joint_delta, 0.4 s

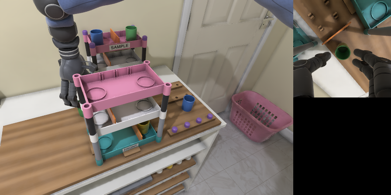R joints 112 18 -124 79 -68 25 31, 907 -115 113, -1 -1 -100, -48 88 0, 60, tips 0 -42 177, 15 40 178, -15 40 178. Torso joints 600. Base. Camera 383 116 577, 48 -58 -66, -74 -67 6

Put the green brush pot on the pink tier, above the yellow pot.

R496502500501504494500501t500500499i500501500m500501500 B500500500
